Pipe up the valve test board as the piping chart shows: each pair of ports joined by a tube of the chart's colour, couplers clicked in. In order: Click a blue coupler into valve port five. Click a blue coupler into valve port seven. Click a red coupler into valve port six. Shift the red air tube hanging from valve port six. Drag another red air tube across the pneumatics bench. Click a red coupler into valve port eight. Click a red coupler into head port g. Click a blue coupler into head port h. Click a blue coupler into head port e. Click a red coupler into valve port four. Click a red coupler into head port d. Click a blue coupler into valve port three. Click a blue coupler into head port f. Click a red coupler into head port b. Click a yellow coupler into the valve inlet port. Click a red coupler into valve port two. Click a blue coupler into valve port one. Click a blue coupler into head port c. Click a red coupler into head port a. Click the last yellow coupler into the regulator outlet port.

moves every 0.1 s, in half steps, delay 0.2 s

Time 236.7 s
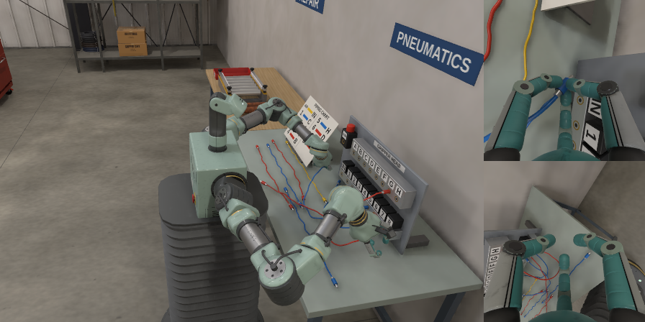C531 R605696458560579513423561483032t500476646i521512647m480512647e524673403 L608743646533576556538435566010t500511642i513495644m486495644e539670654

L503442371484524512500t500497499i484502492
L504444370486524511500
L501444371489526509500
L501444371492526506500
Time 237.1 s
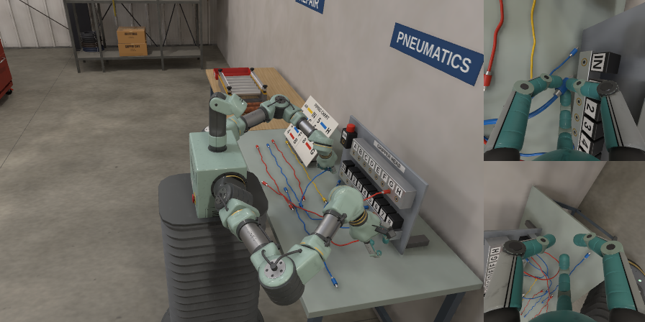C531 R605696458560579513423561483032t500476646i521512647m480512647e524673403 L609735625534583544551444566010t500511642i513495644m486495644e543665647

L501444371494526505500
L502444369498526501500
L502444369501526498500
L502446369504526495500
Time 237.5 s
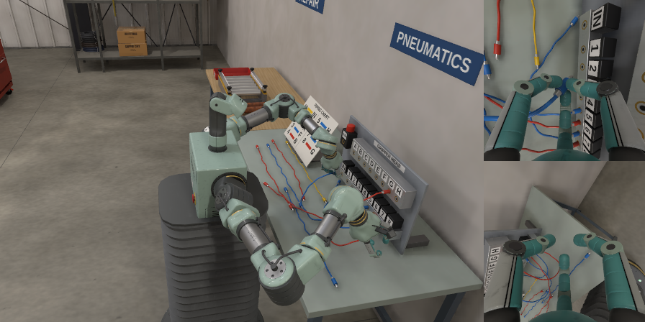C531 R605696458560579513423561483032t500476646i521512647m480512647e524673403 L610727604537586536561449560010t500511643i513495644m487494644e548659637

L502444369505526491500
L500446368507526490500
L499446370508526486500
L499446370510526482500
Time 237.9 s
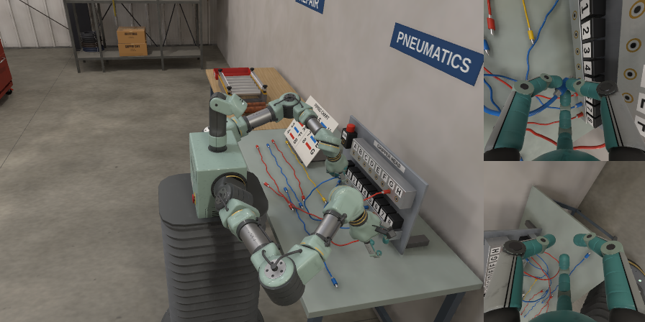C531 R605696458560579513423561483032t500476646i521512647m480512647e524673403 L611717580545584531568445548010t500511643i513495644m487494644e552653623

L500446368510524480500i483501492
L502446369511524478500
L506450368511522476500
L516454371510522474500t500498499
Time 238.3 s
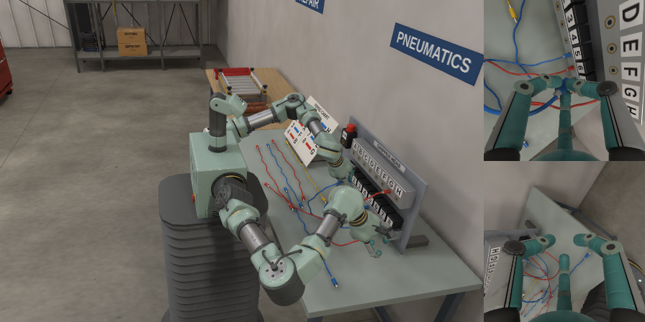C531 R605696458560579513423561483032t500476646i521512647m480512647e524673403 L612710562555578530569437537010t500511643i513495644m487494644e554648607

L540474387510520474500
L567498409509520476500
L592530451507518477500m518505490
L607550486506518479500
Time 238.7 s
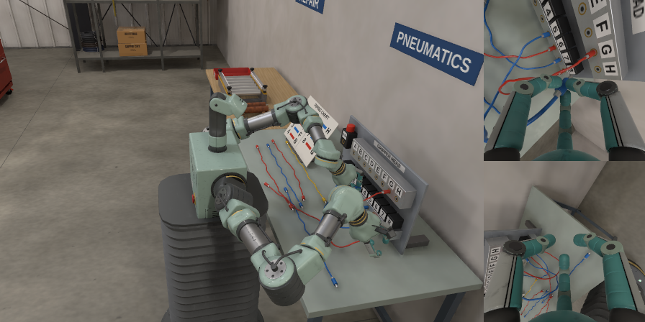C531 R605696458560579513423561483032t500476646i521512647m480512647e524673403 L616704542568568527563427525010t500511642i513495644m486494644e555647590

L607554511505512483500
L602546522503508489500
L583532523
L561518518
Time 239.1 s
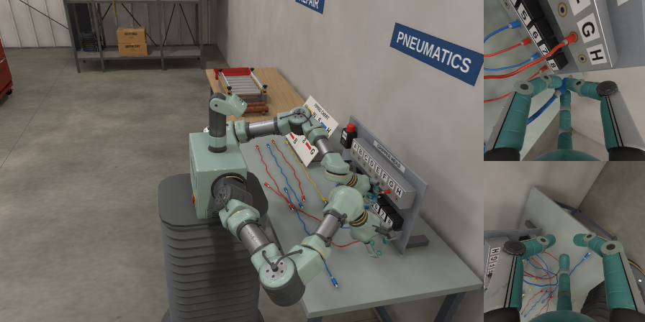C531 R606696458560579513423561483032t500476646i521512647m480512647e524673403 L633711538577560523557420517010t500511642i513495644m486494644e558658586

L538508513
hold
hold
hold
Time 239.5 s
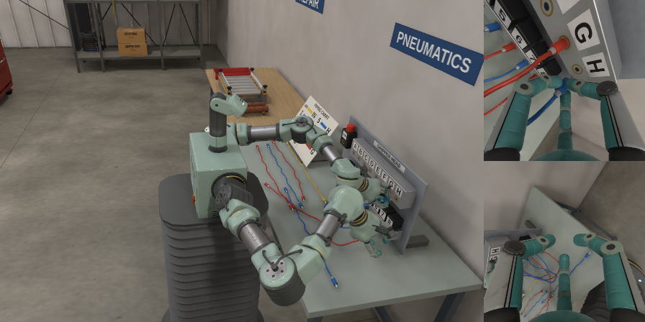C531 R605696458560579513423561483032t500476646i521512647m480512647e524673403 L643714540578558523556419516010t500511642i513495644m486494644e560664585

Lt500499500
hold
hold
hold
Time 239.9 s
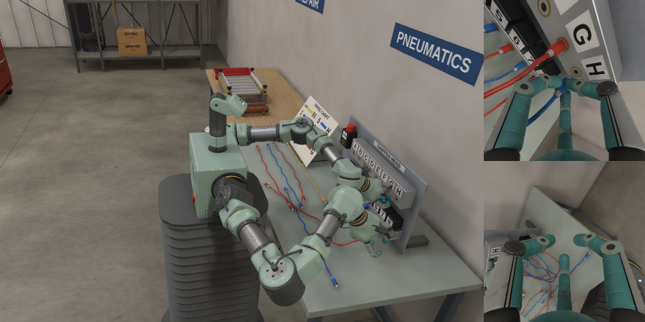C531 R605696458560579513423561483032t500476646i521512647m480512647e524673403 L644714540578558523556419516010t500511643i513495644m486494644e560664585

hold
Lm519505489
hold
hold
Lt500499499
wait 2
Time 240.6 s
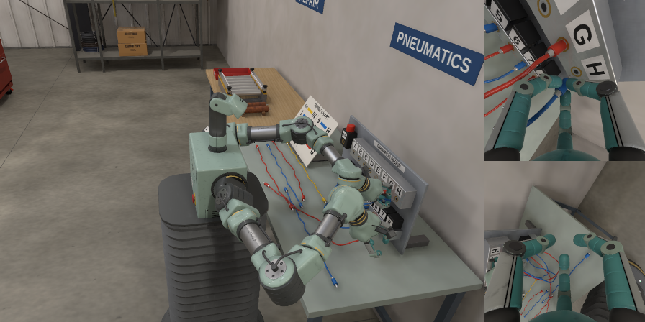C531 R605696458560579513423561483032t500476646i521512647m480512647e524673403 L644714540578558523556419516010t500511643i513495644m486494644e560664585

L503496503500504500500i483501492
L511494505500506500500
L517494507
L517496507t500499500
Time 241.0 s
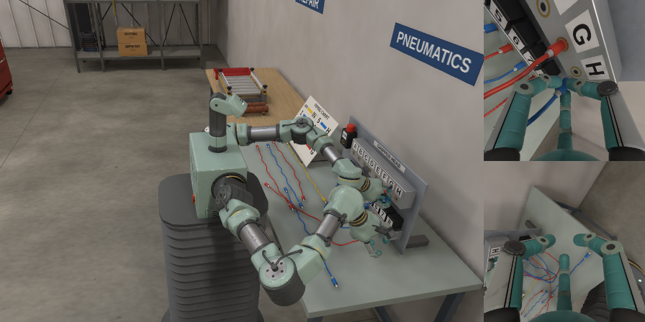C531 R605696458560579513423561483032t500476646i521512647m480512647e524673403 L644714541578558522556419516010t500511643i513495644m486494644e560664586

L513496506
L510498503
L506496502
L503498503
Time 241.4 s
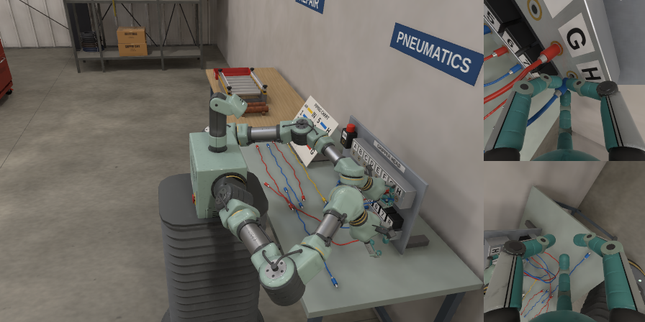C531 R605696458560579513423561483032t500476646i521512647m480512647e524673403 L648714541579558521556419515010t500511643i513495644m487494644e560665585

L501498502
hold
L501498502
hold
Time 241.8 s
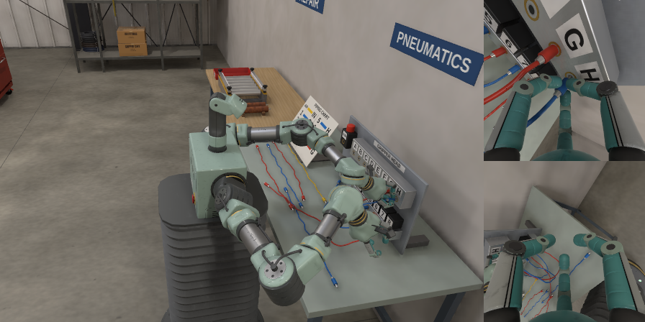C531 R605696458560579513423561483032t500476646i521512647m480512647e524673403 L648714541579558521556419515010t500511643i513494644m486494644e560666585

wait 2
L501498504t500495497i477505487m524508484
L505498504t500494497i476505486m526509483
L511498505m526509482
L515498507
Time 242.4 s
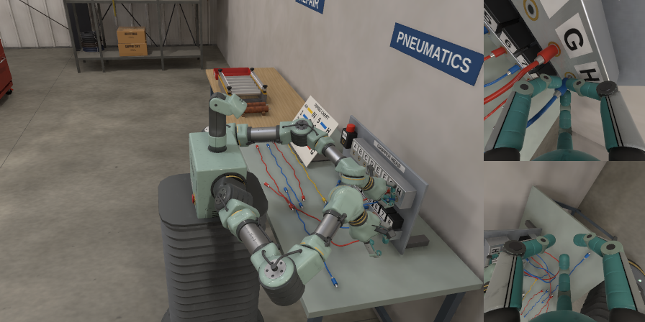C531 R605696458560579513423561483032t500476646i521512647m480512647e524673403 L648714541579558521556419515010t500510642i512494644m487494644e560666585

L517498507i476506486
L517498507
L519498508t500496498
L520498508i477506486m526509482
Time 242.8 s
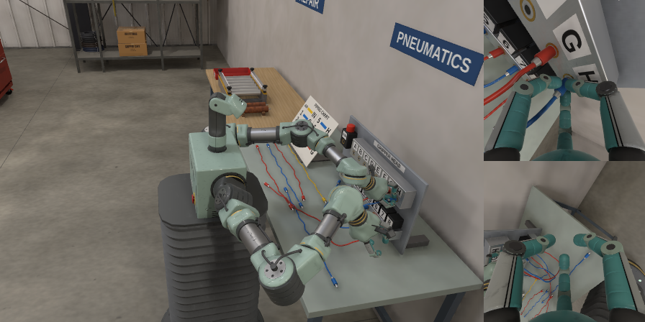C531 R605696458560579513423561483032t500476646i521512647m480512647e524673403 L650714542578559521557419515009t500509642i512494644m487494644e560667584

L522498509
hold
L510500507t500497499m525509484
L507500506t500493495i479511487m520511487
